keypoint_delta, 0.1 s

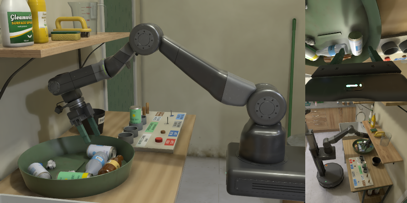R -234 447 1250, 40 91 -12, 27 0 96, 74. Base. Camera 538, 0 24 97, 100 1 0

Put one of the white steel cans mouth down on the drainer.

R499505500499499499499500499 B500500500
